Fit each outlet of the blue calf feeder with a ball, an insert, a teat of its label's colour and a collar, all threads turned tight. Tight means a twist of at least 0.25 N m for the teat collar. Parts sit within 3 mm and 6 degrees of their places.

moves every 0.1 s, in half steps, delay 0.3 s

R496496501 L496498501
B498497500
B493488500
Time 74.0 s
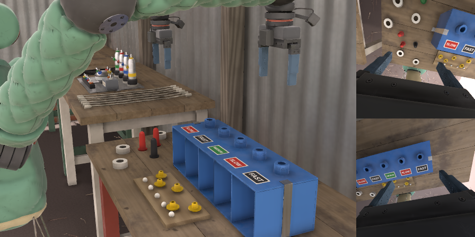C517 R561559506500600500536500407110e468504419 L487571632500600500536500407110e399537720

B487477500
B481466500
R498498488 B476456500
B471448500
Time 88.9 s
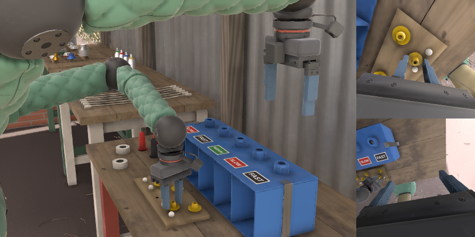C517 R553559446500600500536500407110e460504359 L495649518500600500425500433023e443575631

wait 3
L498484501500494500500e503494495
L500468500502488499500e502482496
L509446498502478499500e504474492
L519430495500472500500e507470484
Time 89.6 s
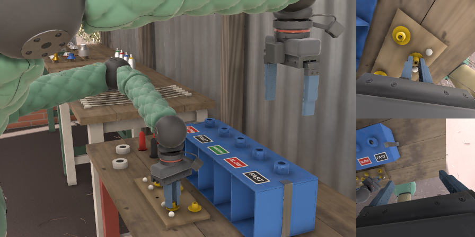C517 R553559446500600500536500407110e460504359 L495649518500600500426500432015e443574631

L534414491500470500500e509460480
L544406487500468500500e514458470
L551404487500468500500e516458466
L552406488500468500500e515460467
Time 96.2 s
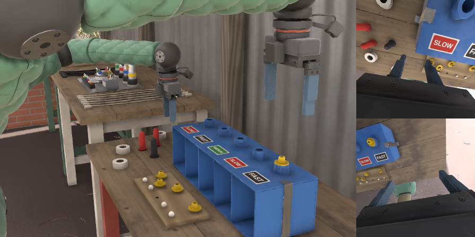C517 R553559446500600500536500407110e460504358 L490612607500600500537499407046e380561671

L464568550e459536516
L472576536
L480566526
L485548517
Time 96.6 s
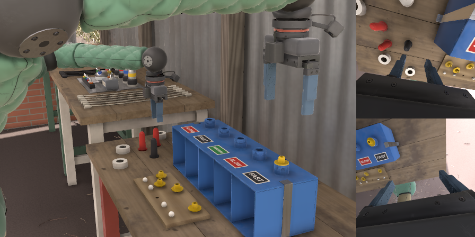C517 R553558446500600500536500407110e460504359 L480622621500600500536500407046e365567676

L491526508
L494510502
L497502500
hold
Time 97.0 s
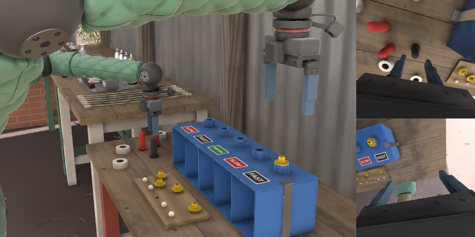C517 R553558446500600500536500407110e460504359 L477633626500600500537500407046e361572678

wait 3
L499496498
L500498497
hold
hold
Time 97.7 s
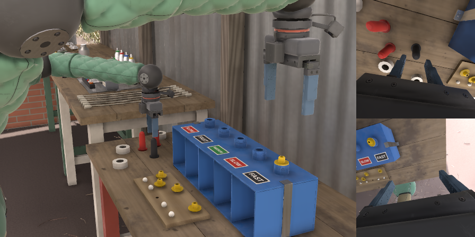C517 R553559446500600500536500407110e460504359 L476633626500600500537500407046e361573678

hold
L500506500
L500518500
L500538500
L499550498e513516500
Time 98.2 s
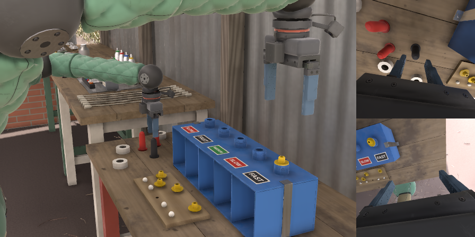C517 R553559446500600500536500407110e460504359 L477634626500600500537500407046e362573678

L497558500e514514499
L497558500
L497550500
L499536498
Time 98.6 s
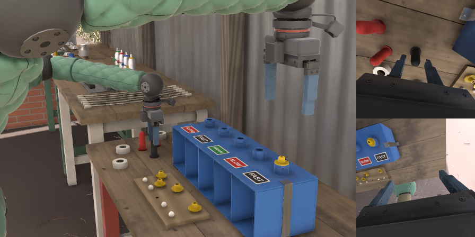C517 R553559446500600500536500407110e460504359 L477644626500600500537500407046e362576678

L499524498
L499514498
hold
hold
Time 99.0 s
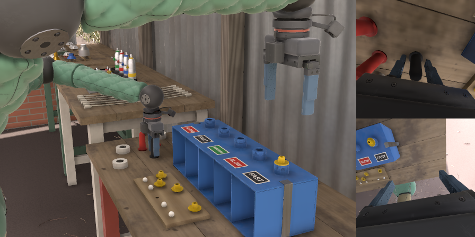C517 R553559446500600500536500407110e460504359 L477654626500600500537500407046e363579678

L499496498500500500475
hold
L498498501
L498498501
hold
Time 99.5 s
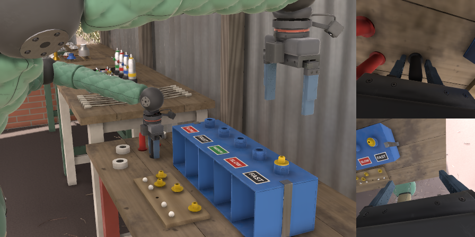C517 R553559446500600500536500407110e460504359 L477654625500600500537500407046e363579678

hold
L499498498502500499496
hold
hold
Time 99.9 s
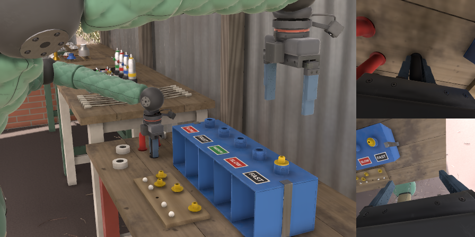C517 R553559446500600500536500407110e460504359 L477654626500600500537500407023e363579678

L499484498
L499466498
L500438497
L504414492e513468494
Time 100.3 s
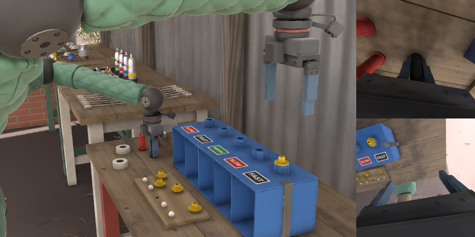C517 R553559446500600500536500407110e460504359 L477654626500600500537500407022e363579678

L509398482e524460491
L514392476e532464489
L517392473e534462488
L520396471e541460484
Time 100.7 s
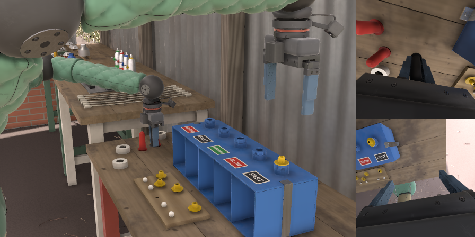C517 R553558446500600500536500407110e460504359 L478638624501600500537500407022e364573678

L527406460e552460481
L535424445e566464477
L545454432e584474470
L555474419e595478464
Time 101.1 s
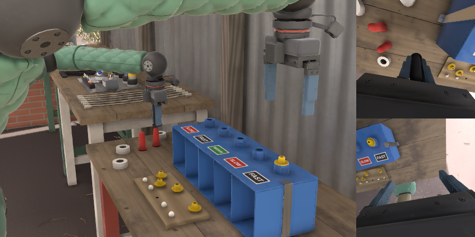C517 R553559446500600500536500407110e460504359 L483616617501600500537500407022e370564675

L560486412e602482458
L560488410e600480455
L562488408e603486449
L562488408e599484445
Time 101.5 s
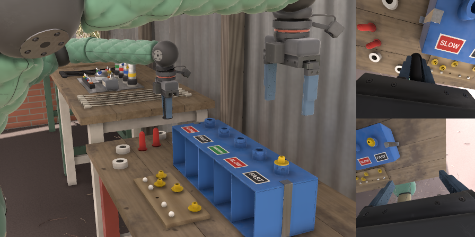C517 R553559446500600500536500407110e460504359 L494610601500600501537501407022e387559668

L562490408e598486440
L562488411e594492439
L562488411e593494434
L562488408e592496430
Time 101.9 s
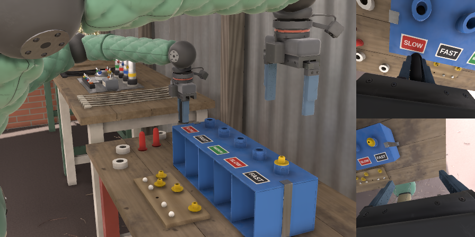C517 R553559446500600500536500407110e460504359 L508608582500600501537501407022e407554657

L559488411e587494426
L560490410e586498422
L560490412e582502420
L562488411e581502413
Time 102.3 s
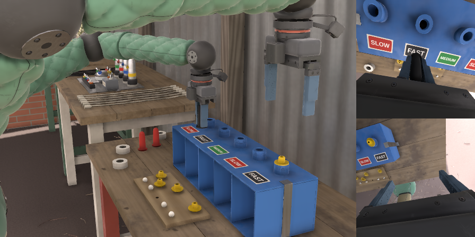C517 R553559446500600500536500407110e460504359 L522606562500600501537501407022e425551643

L562488411e579504410
L562490408e575504405
L560490410e571508403
L560490412e569508398
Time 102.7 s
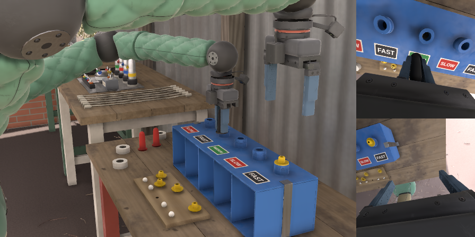C517 R553559446500600500536500407110e460504359 L536604543500600501537501407022e440550626

L562488411e567510392
L560488412e561514391
L560488410499500498500e557518386
L559490414e552518383
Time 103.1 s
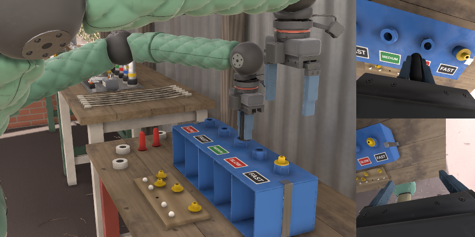C517 R553559446500600500536500407110e460504359 L548603526500600501537501407022e451549612

L549492427e545516391
L539496443
L522504467
L509512485
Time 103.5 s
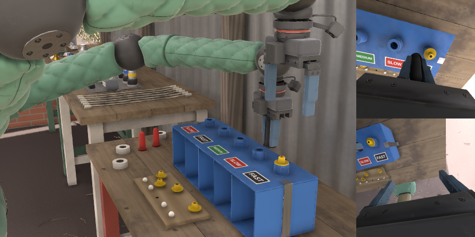C517 R553559446500600500536500407110e460504359 L562602506499600500537500407022e463550585

L503510497
hold
hold
hold
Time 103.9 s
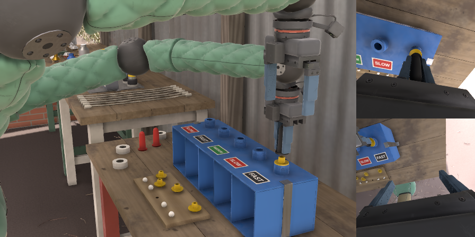C517 R553559446500600500536500407110e460504359 L566604501500600500537500407022e465552579

hold
hold
L495496504
L494496505
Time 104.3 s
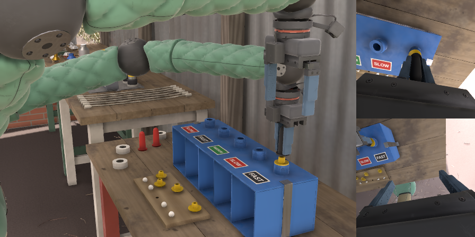C517 R553559446500600500536500407110e459504359 L566604501500600500537500407022e465552579

hold
hold
hold
L497504500
L496514501
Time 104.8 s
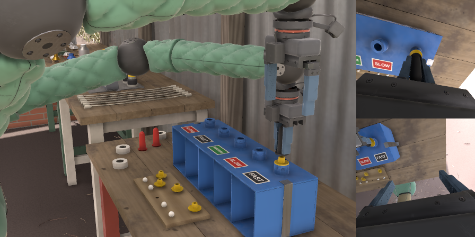C517 R553559446500600500536500407110e460504359 L566604501500600500537500407022e465552580

L496518501
L497516503
L498516501
L498520501
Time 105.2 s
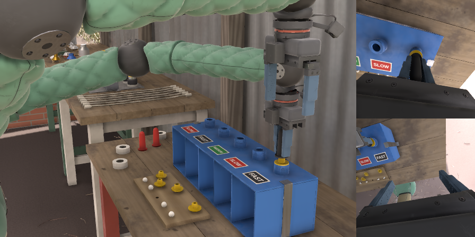C517 R553559446500600500536500407110e460504359 L566607501500600500537500407022e465554580

L498524501
L498522501
hold
hold
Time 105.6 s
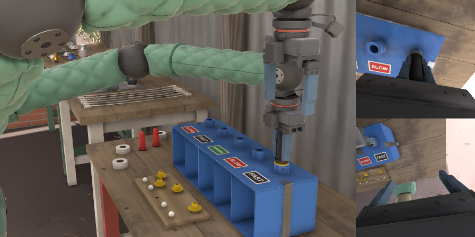C517 R553559446500600500536500407110e460504359 L566609501500600500537500407023e466556581

L497502500
L497496500500500500518e505504483
hold
L496494501
hold
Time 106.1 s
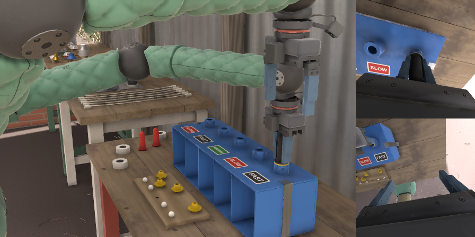C517 R553559446500600500536500407110e460504359 L566610501500600500537500407025e466556580

hold
hold
hold
hold
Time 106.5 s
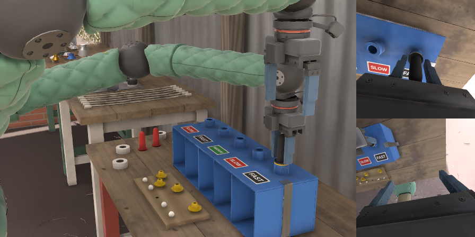C517 R553559446500600500536500407110e460504359 L566610501500600500537500407042e466555581

L498482501500500500530
L498464501
L496436501
L494416502e499472473
L488414510
L475430520
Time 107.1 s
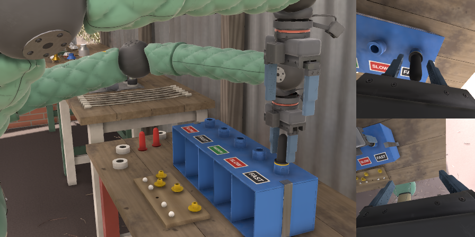C517 R553559446500600500536500407110e459504359 L566605501500600500537500407072e465552580

L453452541
L434470559e472486570
L425488569e466492585
L422504569e464502586
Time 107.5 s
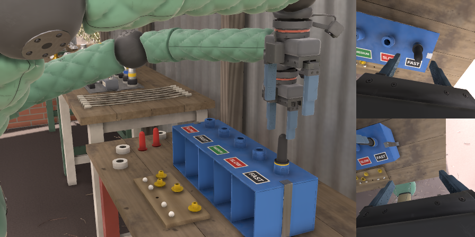C517 R553559446500600500536500407110e460504359 L562590504500600500537500407072e461545585

L419522568e464514589
L418536570e462524590
L419544571e458528588
L416546574e453528588
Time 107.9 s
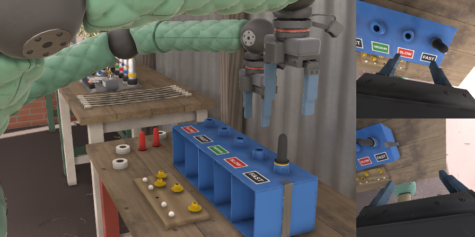C517 R553559446500600500536500407110e460504359 L547589518501600500537500407072e451542606

L414546572e450528584
L416542571e449530580
L418544570e447532577
L417544573e443532575
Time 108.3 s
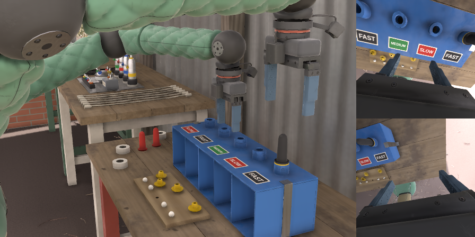C517 R553559446500600500536500407110e460504359 L530598532500600500537500407072e440546626

L417542573e437532575
L417542573e434534571
L417544573e432530566
L419544568
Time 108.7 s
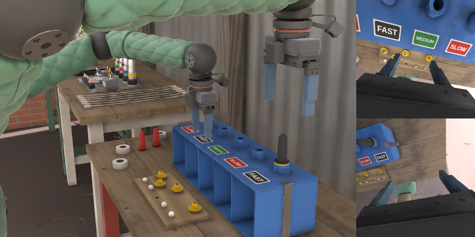C517 R553559446500600500536500407110e460504359 L513608547500600500537500407072e426551643

L419542568
L419542568
L419542571e419532553
L417544573
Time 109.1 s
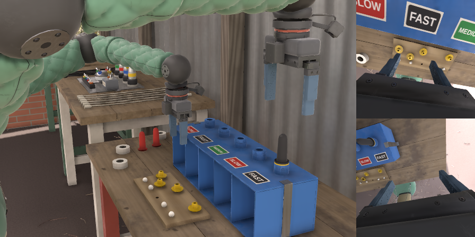C517 R553559446500600500536500407110e460504359 L496618562500600500537500407072e409557657

L419542568
L420542570
L419544571e404534540
L417544573
